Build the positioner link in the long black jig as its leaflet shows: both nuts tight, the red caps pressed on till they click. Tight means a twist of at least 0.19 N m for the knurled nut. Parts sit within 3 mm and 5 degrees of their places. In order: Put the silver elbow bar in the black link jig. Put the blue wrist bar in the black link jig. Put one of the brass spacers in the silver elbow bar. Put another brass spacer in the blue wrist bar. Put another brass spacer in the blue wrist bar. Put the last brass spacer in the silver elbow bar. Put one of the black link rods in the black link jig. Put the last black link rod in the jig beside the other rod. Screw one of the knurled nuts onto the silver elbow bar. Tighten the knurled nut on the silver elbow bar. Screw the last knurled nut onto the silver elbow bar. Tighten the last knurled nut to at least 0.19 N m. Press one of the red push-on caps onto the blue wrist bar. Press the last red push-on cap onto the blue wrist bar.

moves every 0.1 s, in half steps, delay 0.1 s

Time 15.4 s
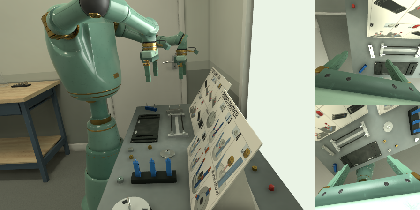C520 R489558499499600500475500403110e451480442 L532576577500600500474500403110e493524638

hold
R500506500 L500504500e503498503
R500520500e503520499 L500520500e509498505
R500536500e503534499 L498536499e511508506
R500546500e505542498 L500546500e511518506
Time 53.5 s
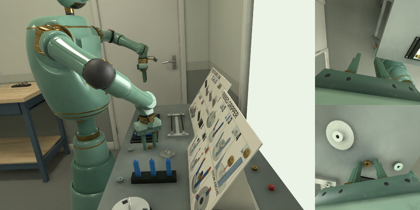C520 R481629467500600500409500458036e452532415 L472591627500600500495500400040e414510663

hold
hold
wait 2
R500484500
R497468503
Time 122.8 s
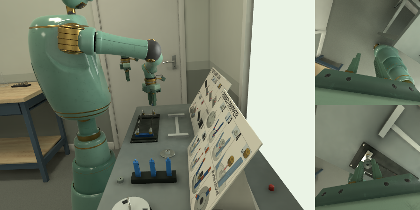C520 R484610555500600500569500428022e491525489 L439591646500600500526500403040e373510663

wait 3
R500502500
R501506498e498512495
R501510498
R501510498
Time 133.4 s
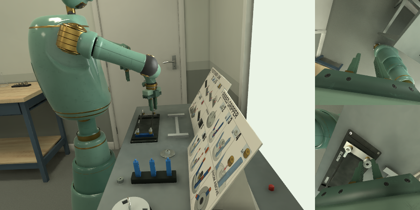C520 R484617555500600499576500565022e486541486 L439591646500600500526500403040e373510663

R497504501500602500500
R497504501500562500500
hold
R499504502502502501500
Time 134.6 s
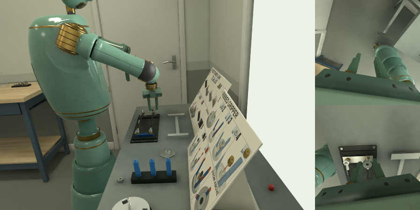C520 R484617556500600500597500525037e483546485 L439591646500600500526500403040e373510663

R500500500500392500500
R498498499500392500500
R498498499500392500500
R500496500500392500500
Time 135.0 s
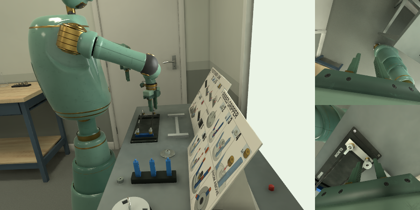C520 R484618556500600500547500588034e486540487 L439591646500600500526500403040e373510663

R500496500500392500500
R500498500500392500500
R500498500500392500500
R500498500500392500500
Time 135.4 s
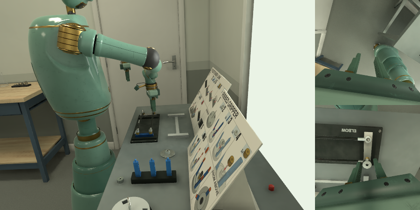C520 R484617556500600500467500594034e488533489 L439591646500600500526500403040e373510663

R500498500500392500500
R500498500500392500500
R498498499500392500500
R500498500500390500500
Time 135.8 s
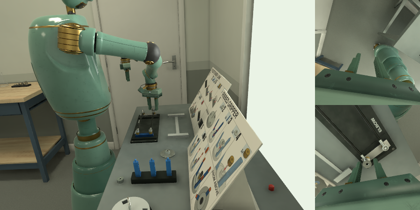C520 R484617556500600500408500539034e489528492 L439591646500600500526500403040e373510663

R500498500500390500500
R500498500500392500500
R498500499500392500500
R498500499498392499500
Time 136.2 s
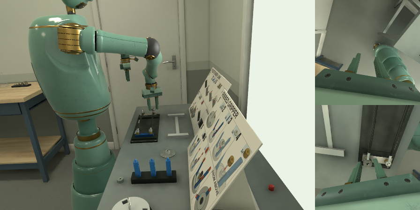C520 R484617556500600500409500458034e490523494 L439591646500600500526500403040e373510663

R500498500498392499500
R502498501500392500500
R500500500500392500500
R498498499500392500500
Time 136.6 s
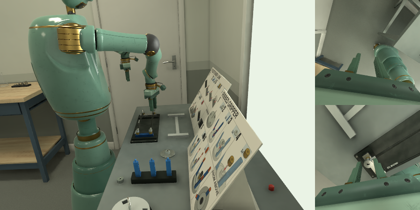C520 R484617556500600500470500405034e489520497 L439591646500600500526500403040e373510663

R498498499500392500500
R500498500500392500500
R500500500498406499466
R500500500498484499500
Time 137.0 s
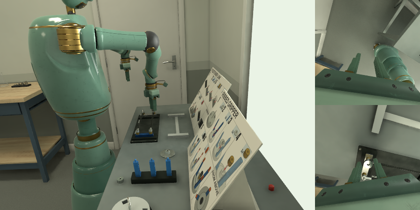C520 R484617556500600500549500413032e489517499 L439591646500600500526500403040e373510663

R497500501500566500500
R498500499502602501500
R498500499502610501500
R497500501502610501500
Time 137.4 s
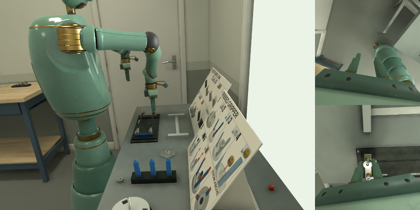C520 R484617555500600500504500400024e489517499 L439591646500600500526500403040e373510663

R497500501502610501500
R497502501502610501500
R499502502502608501500
R499502502502608501500
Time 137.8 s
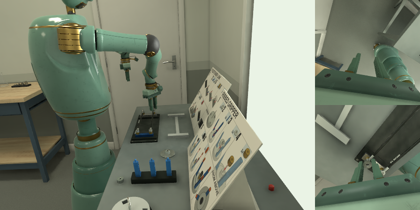C520 R484617555501600499429500430024e489520497 L439591646500600500526500403040e373510663

R499502502502610501500
R500502500502610501500
R500502500502608501500
R498502499502608501500
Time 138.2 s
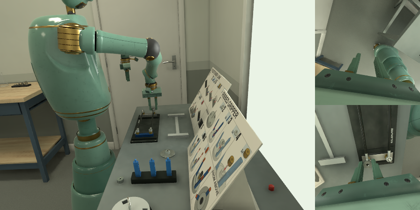C520 R484617556500600500400500506024e489524494 L439591646500600500526500403040e373510663

R498502499502610501500
R498502499501610503500
R500502500501608503500
R500502500500608500500
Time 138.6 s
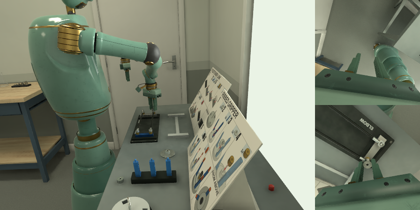C520 R484617555500600500437500578023e489529491 L439591646500600500526500403040e373510663

R500502500500610500500
R500502500502610501500
R500502500502608501500
R500502500500608500500e488536487
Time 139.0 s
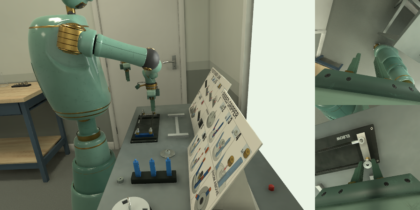C520 R484617556500600500515500599023e488534489 L439591646500600500526500403040e373510663

R500502500500610500500
R500504500500610500500
R499504497500608500500
R499504497502608501500
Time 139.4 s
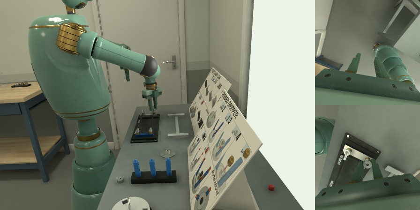C520 R484617556500600500583500555023e485541486 L439591646500600500526500403040e373510663

R499504497502602501500
R498504499499564502500
hold
hold
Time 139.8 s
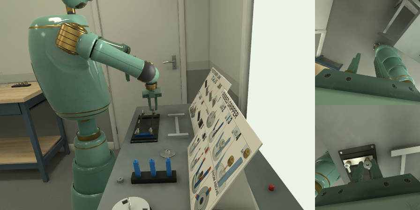C520 R484617556500600500600500499023e483546485 L439591646500600500526500403040e373510663

hold
R500500500500500500500
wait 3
R500502500500452500515
R498502499500406500510
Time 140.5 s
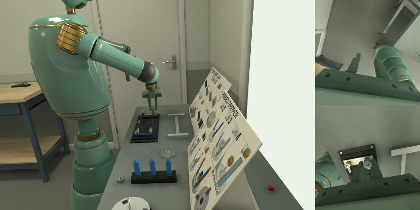C520 R484617556500600500600500503023e483547485 L439591646500600500526500403040e373510663

R498502499500392500500
R500498500500392500500
R500498500500390500500
R500498500499390502500
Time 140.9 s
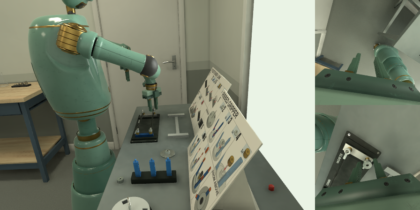C520 R484618556500600500566500576033e486541486 L439591646500600500526500403040e373510663

R499498502499392502500
R499496502500392500500
R500496500500392500500
R500496500500392500500
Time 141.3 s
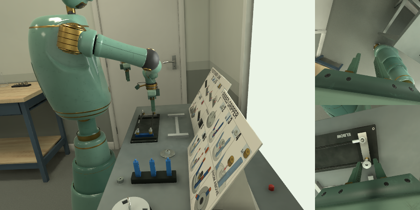C520 R484617556500600500488500599033e488535489 L439591646500600500526500403040e373510663

R500498500500392500500
R498498499500390500500
R500498500500390500500
R500500500500392500500
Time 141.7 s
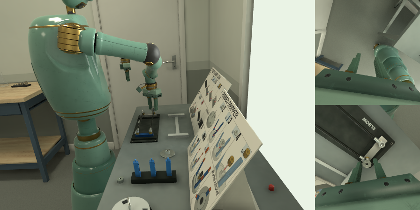C520 R484617556500600500418500557033e489529491 L439591646500600500526500403040e373510663

R500500500500392500500
R498498499500392500500
R500498500500392500500
R500498500500392500500
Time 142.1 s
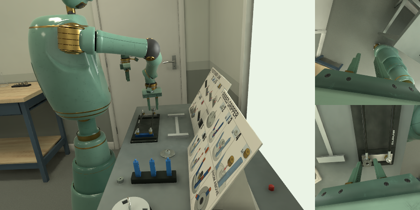C520 R484617556500600500402500479033e489524494 L439591646500600500526500403040e373510663

R500498500500392500500
R500498500500390500500
R500500500500390500500
R498500499498392499500
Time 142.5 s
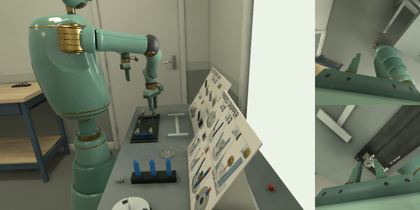C520 R484617556500600500451500413033e489520496 L439591646500600500526500403040e373510663

R498498499498392499500
R500498500500392500500
R500498500500392500500
R500500500500406500466
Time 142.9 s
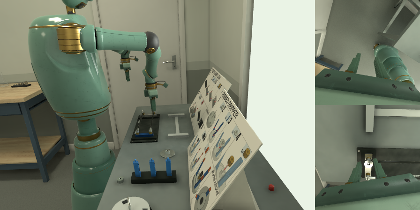C520 R484617556500600500531500405033e489517499 L439591646500600500526500403040e373510663

R498500499500482500500
R500500500500566500500
R498500499499604502500
R497500501499612502500
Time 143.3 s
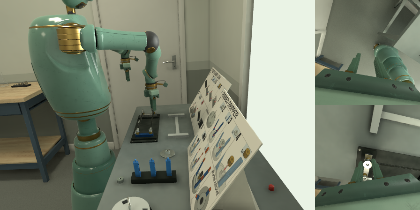C520 R485617555500600500526500403024e489517499 L439591646500600500526500403040e373510663

R497500501502610501500
R497500501502610501500
R497500501502610501500
R499500502502610501500
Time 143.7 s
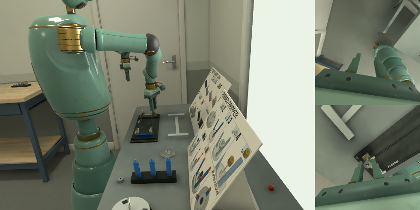C520 R484617555500600499445499416024e489519498 L439591646500600500526500403040e373510663

R499500502502610501500
R499502502503610499500
R499502502503610499500
R500502500502610501500
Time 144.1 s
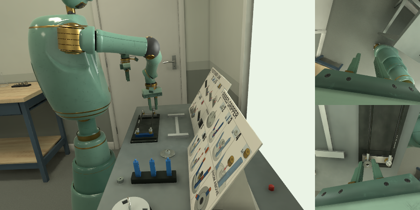C520 R484617556501600500401501484024e489523495 L439591646500600500526500403040e373510663

R500502500501610503500
R500502500499610502500
R498502499500610500500
R498502499502610501500
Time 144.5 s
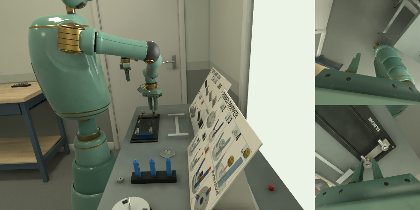C520 R484617556500600499422501563024e489527493 L439591646500600500526500403040e373510663

R498502499502610501500e494534483
R499502502502610501500
R499502502502610501500
R499502502502610501500
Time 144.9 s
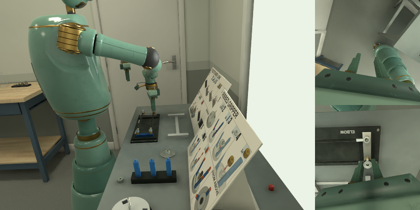C520 R484617555500600499494501600023e488533490 L439591646500600500526500403040e373510663

R500502500502610501500
R500502500502608501500
R500502500500608500500
R500502500500610500500
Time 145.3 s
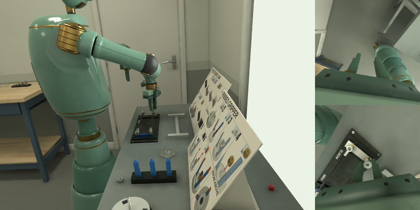C520 R484617556500600500570500572023e486539487 L439591646500600500526500403040e373510663

R501502498500610500500
R499502497500602500500
R499502497500564500500
hold
